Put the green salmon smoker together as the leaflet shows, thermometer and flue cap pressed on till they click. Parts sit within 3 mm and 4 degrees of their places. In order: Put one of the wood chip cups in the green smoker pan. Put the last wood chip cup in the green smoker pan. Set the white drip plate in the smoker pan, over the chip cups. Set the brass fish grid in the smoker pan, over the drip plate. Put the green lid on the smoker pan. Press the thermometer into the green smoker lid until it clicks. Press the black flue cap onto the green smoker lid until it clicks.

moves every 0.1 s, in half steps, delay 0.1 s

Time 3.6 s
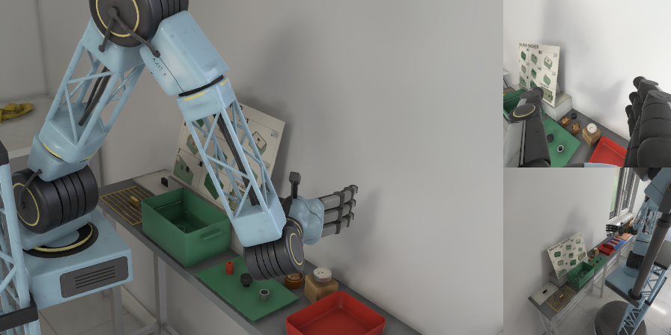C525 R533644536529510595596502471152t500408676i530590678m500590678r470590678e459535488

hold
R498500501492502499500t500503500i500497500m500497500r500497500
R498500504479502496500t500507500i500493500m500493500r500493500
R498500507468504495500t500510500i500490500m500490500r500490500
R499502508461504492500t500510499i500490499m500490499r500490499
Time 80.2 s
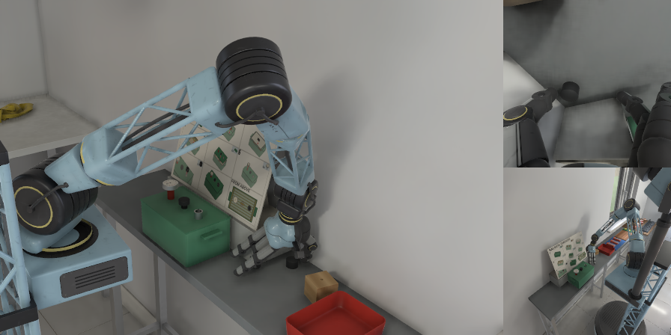C525 R526721596493594534403501477109t500433676i530624657m500565678r470623659e503570501

Rt500506500m500495500
Rt500509500m500492500
Rt500510500m500490500
Rt500508500m500489500
Rt500506500m500488500
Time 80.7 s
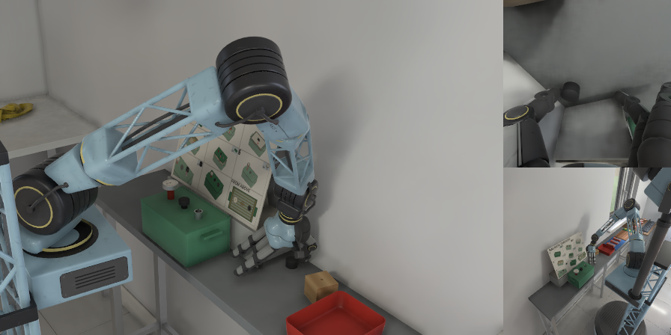C525 R526721596493594534403502477094t500441676i530624657m500558678r470622660e503570501

Rt500505500m500488500
Rt500506500m500495500
Rt500507500m500495500
Rt500509500m500496500
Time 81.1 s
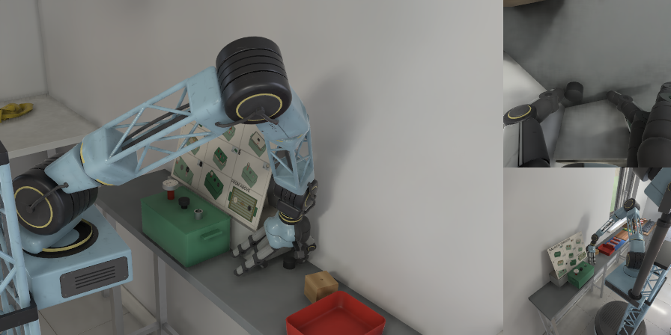C525 R526721596493594534403502477075t500447676i530624657m500545678r470622660e503570501

Rt500503499m500493499
Rt500515497i500497502m500474494r500499500
Rt500502500i500500499m500499500r500503497
Rt500502500i500501499m500506501r500505496
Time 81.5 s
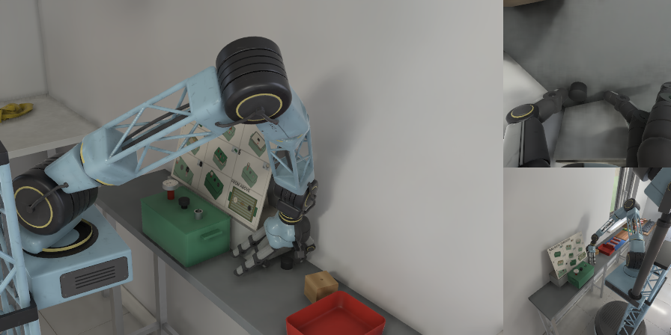C525 R526721596493594534403502477057t500455675i530623658m500535677r470621660e503570501

Rr500505495
Rm500506501r500505496
Rr500502498
hold
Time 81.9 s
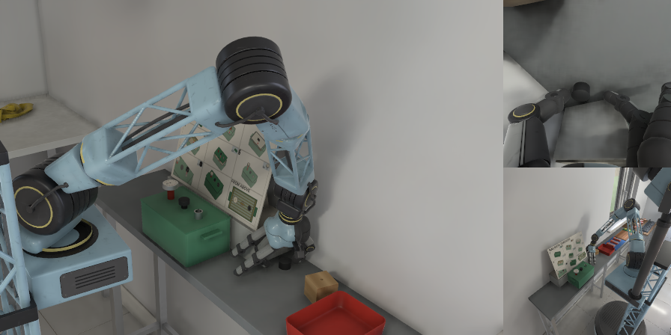C525 R526721596493594534403502477060t500457675i530625657m500540678r470624658e503570501

hold
R500500497t500503501m500496500
Rt500506501m500493500
Rt500510500m500490500
Rt500511500m500489500
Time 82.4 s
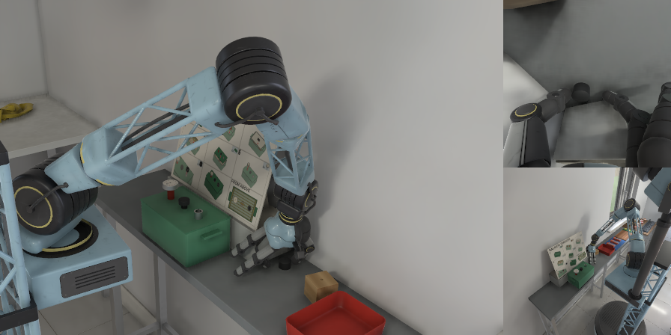C525 R526721595493594534403502477053t500460676i530625657m500537678r470625657e502570501

Rt500512500m500488500
Rt500512500m500489500
Rt500509498i500498502m500487496r500497502
Rt500521492i500494505m500469486r500493506
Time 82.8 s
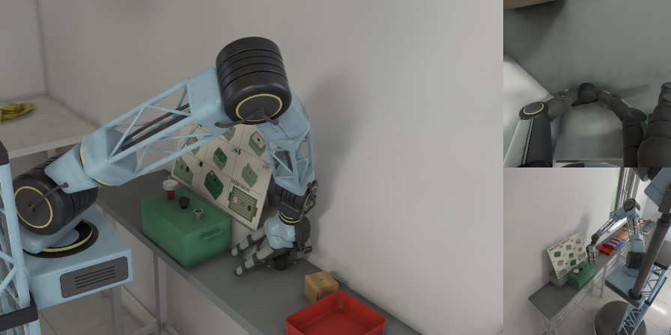C525 R526721595493594534403502477030t500472676i530625657m500525679r470625657e502570501

Rt500532485i500493506m500452473r500493506
R499490498t500532485i500492506m500453473r500492506
R498474497t500533484i500492506m500450471r500492506
R485454491500498500500t500533484i500492506r500492506
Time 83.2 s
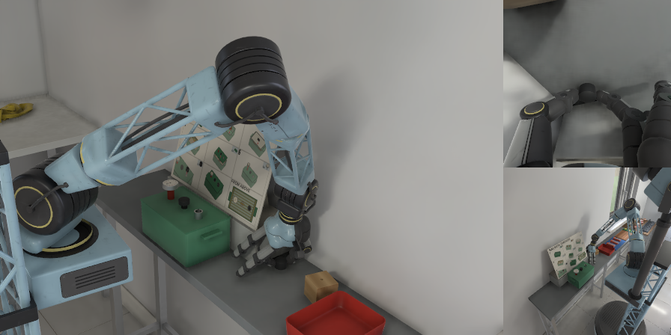C525 R526720595493594534403502477026t500474675i530616664m500524677r470616664e502569500

R467438480500496500500t500533484i500492505m500449470r500492505
R447430471500494500500i500492505r500492505
R435426465500492500500i500492505m500448469r500492505
R425430472500490500500t500534484i500492505r500492505
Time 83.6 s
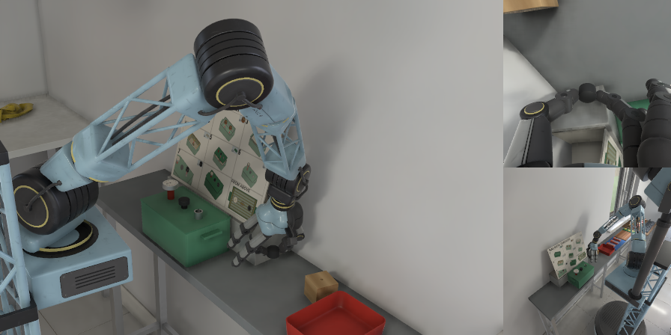C525 R518708591493594533403502474026t500475675i530607670m500524677r470606670e494561495

R418434483500488500500i500493504r500492504
R413438499500488500500
R411444519500488503500
R413452538500488503500t500533484i500498501r500497501e464462518
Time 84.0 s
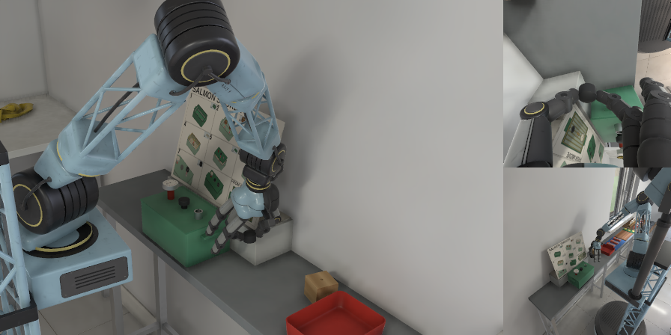C525 R502695588492594532406503467026t500475675i530599675m500524677r470597675e480550489

R415458554501488502500e475466532
R418462564501488502500e481470540
R418466567501488502500e487476545
R420474567501488502500e492480552
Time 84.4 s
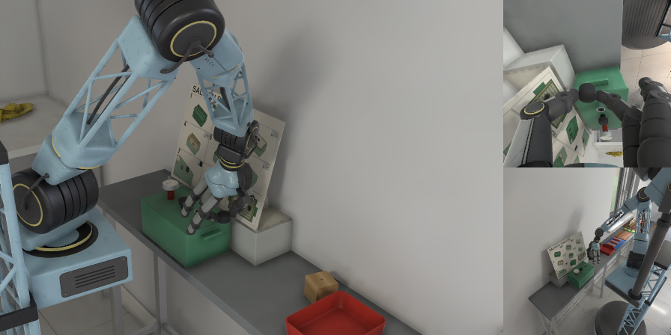C525 R485686599489594531409503460026t500475675i530598675m500524677r470595676e473541495

R425480566501488502500e497482555
R437496556501490502500
R460516539
R479524519501496502500
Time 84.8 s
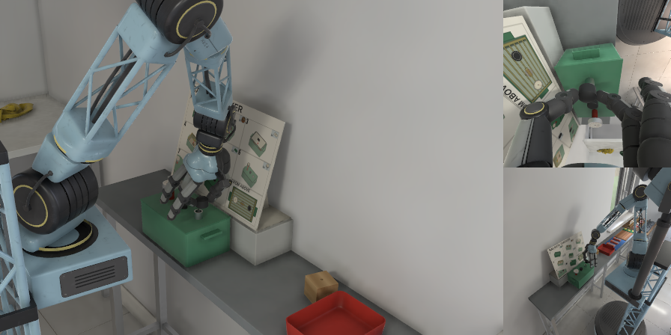C525 R471684611487594530412503453026t500475675i530598675m500524677r470595676e471537507

hold
hold
hold
hold
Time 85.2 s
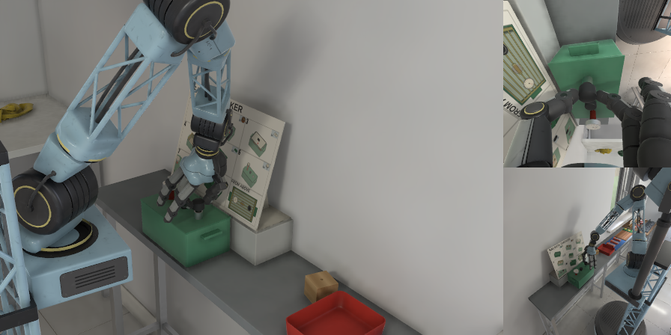C525 R470686612486594531412502452026t500475675i530598675m500524677r470595676e473538511

R501502502
R501504502
R500508503
R498510501
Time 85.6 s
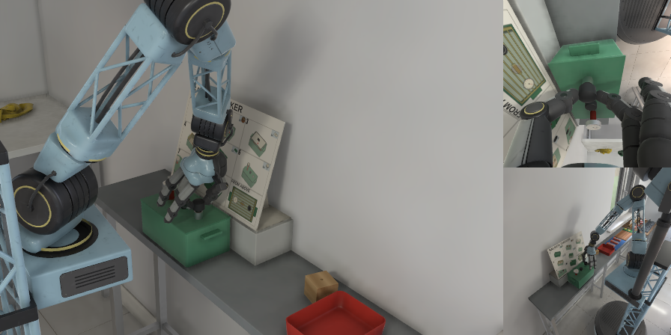C525 R470687612485594531412502452026t500475675i530598675m500524677r470595676e474538511

R498510501
R500510500
R500510500
R500510500
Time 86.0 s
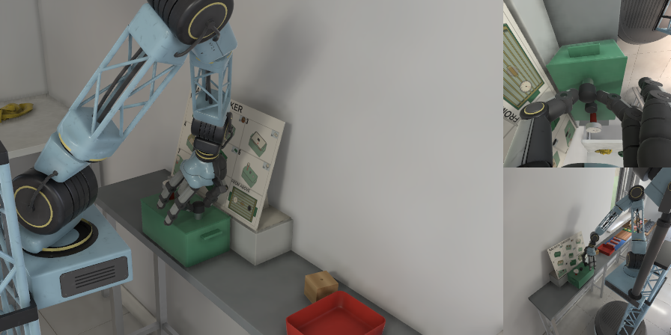C525 R470689613485594531412502452026t500475675i530598675m500524677r470595676e475539513

R500510500
R500510500
R500508500
hold
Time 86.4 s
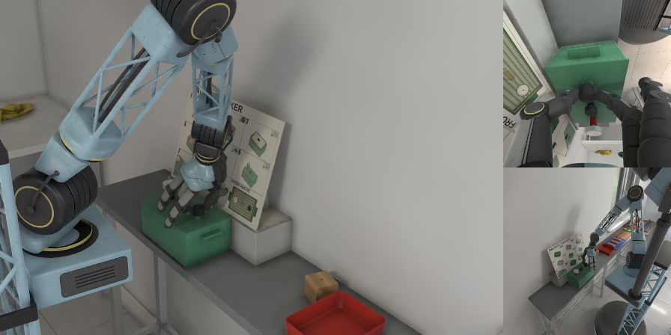C525 R470691613485594531412502452026t500475675i530598675m500524677r470595676e476539515

R500502500
hold
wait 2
R502508499
R502516499
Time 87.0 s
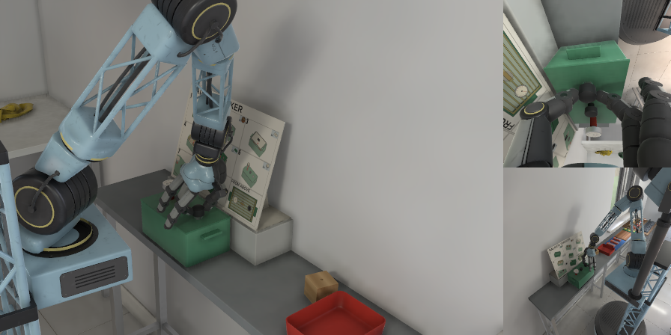C525 R470692613485594531412502452026t500475675i530598675m500524677r470595676e476539516

R500520500
R500524500
R500524500t500534484i500499500
hold
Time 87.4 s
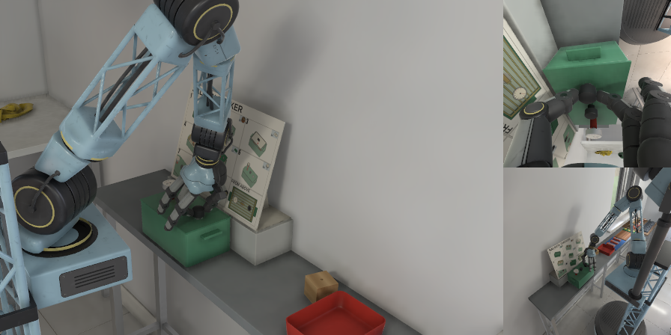C525 R470693613485594531412502452026t500475674i530598675m500524676r470595676e478540517

R500512500
R499504498i500498501
R499504498
R499504498
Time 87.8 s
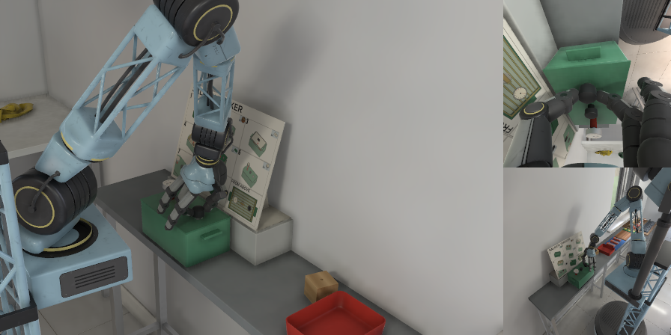C525 R470693613485594531412502452026t500475675i530596676m500524677r470595676e477540516

R500504500499500498500
hold
hold
R500500500
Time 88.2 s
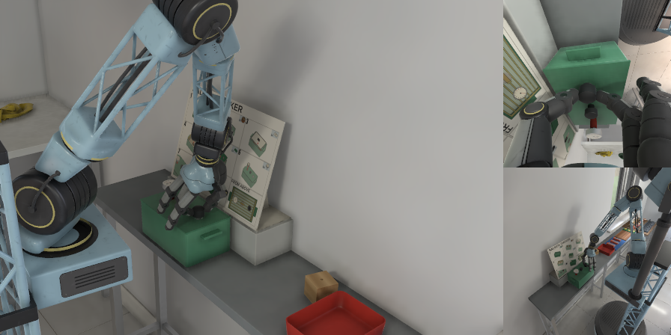C525 R470692613485594530412502452026t500475675i530595677m500524677r470595676e477540517

R500496500
hold
R500496500
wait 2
R502498499t500519493m500471488
R502500499t500501500m500499500
Rt500499500m500500501
Rm500500499
Rt500499499m500499499
Rm500500499
Rt500496500i500502499m500504500r500502499
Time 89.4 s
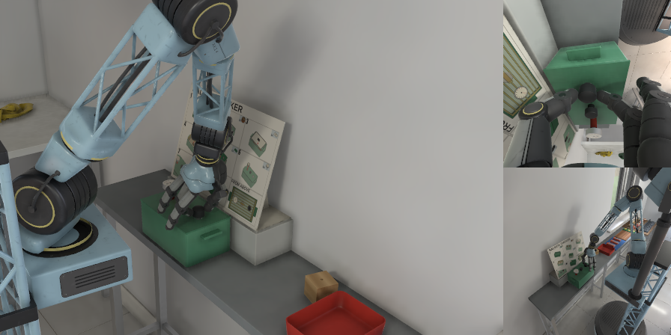C525 R470692613486594530412502452032t500472675i530595677m500527677r470595676e477539516

R499490498t500496500i500504498m500503500r500504498
R500466497t500493500i500515492m500507500r500514492
R504450489t500490501i500517490m500509501r500520488e469486453
R515446473t500488501i500520487m500511501r500520488e462486438
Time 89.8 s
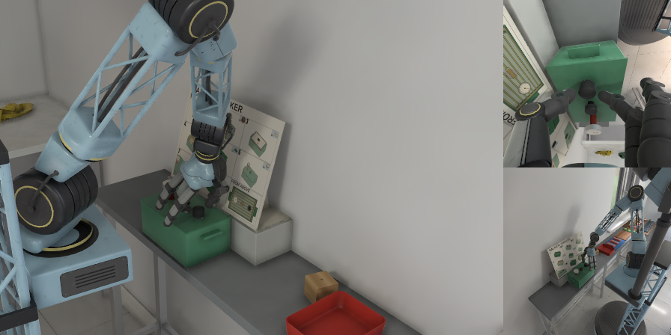C525 R470688612486594530412502452042t500467675i530604672m500532677r470603671e475538514

R522452460t500487501i500514489m500512501r500515490e466494427
R529454452t500488500i500511491m500511500r500509493e469500418
R528454448r500504496e469504418
R524458453i500504497r500504496e469506425
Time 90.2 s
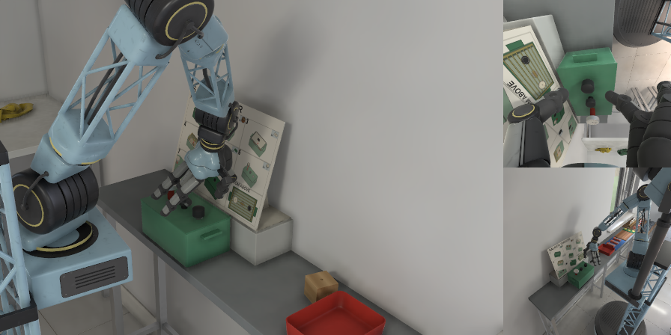C525 R474678605486594530412503452069t500453676i530621660m500545678r470621660e468536501

R515472471i500502498e482504454
Ri500501499r500503497e494504482
Rr500503497
R500502500
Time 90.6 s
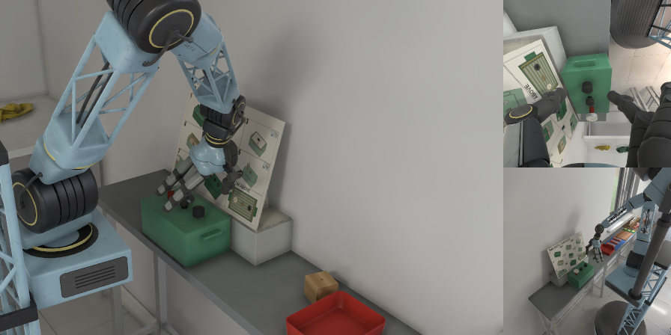C525 R477674600486594530412502452074t500450676i530624657m500547678r470620661e463537491

Rr500503497
hold
Rr500503497
Rr500503497
Rr500503497
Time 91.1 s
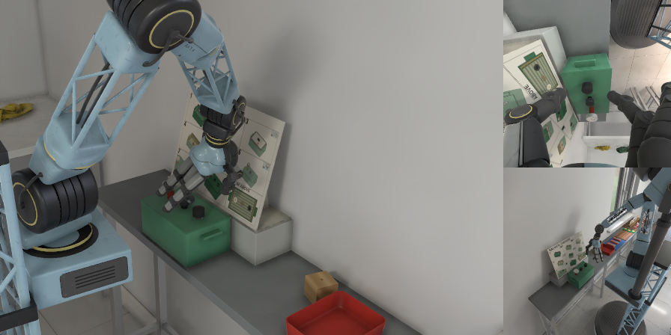C525 R477674599486594530412502452074t500450676i530624657m500547678r470617663e463537491

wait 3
Rr500506495
hold
hold
Rr500505496
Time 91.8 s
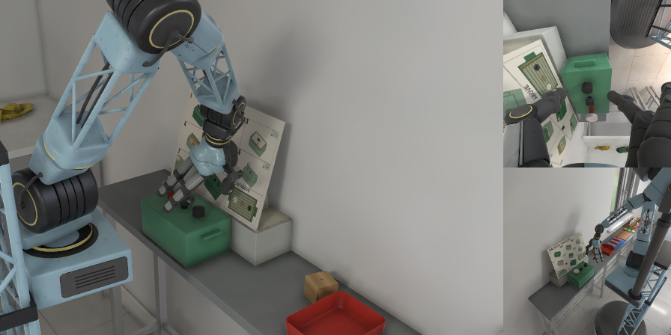C525 R477674599486594530412502452074t500450676i530624657m500548678r470618663e463537491

Rr500505496
Rr500505496
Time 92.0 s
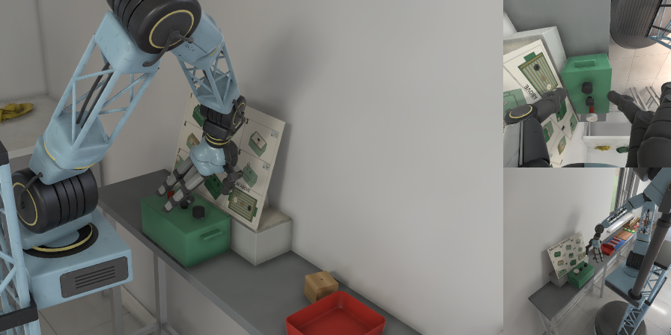C525 R477674599486594530412502452074t500450676i530624657m500548678r470619662e463537491

Rr500504496
hold
Rr500503497
hold
Rr500503497
Rr500504496
done
